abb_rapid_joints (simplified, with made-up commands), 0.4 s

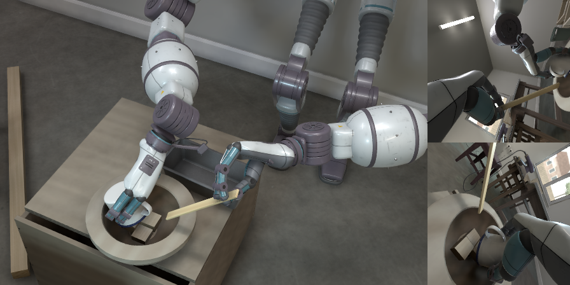R joints 51 36 -27 98 -4 -66 25, 760 -388 456, 6 -46 -88, 100 2 6, 74, tips 22 10 153, 30 106 155, 5 104 155. L joints 75 27 -75 98 -71 -30 71, 780 -139 615, 91 -22 -35, -7 76 -65, 0, tips 21 -47 153, 30 -67 154, 5 -66 154. Torso joints 241. Camera 1464 15 1483, -68 -18 -71, -31 95 5
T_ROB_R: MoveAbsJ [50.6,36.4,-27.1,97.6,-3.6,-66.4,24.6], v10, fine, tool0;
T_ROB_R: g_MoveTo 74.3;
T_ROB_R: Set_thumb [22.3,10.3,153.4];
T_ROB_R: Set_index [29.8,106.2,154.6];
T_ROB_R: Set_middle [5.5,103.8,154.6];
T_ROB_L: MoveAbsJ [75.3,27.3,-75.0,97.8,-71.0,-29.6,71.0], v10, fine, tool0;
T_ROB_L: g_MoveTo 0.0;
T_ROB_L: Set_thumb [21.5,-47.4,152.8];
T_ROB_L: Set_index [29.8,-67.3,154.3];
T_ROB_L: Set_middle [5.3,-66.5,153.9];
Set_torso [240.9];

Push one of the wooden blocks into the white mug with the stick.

T_ROB_R: MoveAbsJ [49.7,35.9,-26.2,95.7,-1.7,-62.7,25.6], v60, fine, tool0;
T_ROB_R: g_MoveTo 59.6;
T_ROB_R: Set_thumb [24.1,39.4,150.3];
T_ROB_R: Set_index [29.6,86.6,153.5];
T_ROB_R: Set_middle [5.6,94.6,153.4];
T_ROB_L: MoveAbsJ [73.5,25.5,-74.7,94.1,-79.0,-29.3,78.1], v80, fine, tool0;
T_ROB_L: Set_thumb [21.7,-67.4,145.0];
T_ROB_L: Set_index [29.2,-55.2,149.3];
T_ROB_L: Set_middle [6.2,-57.8,149.2];
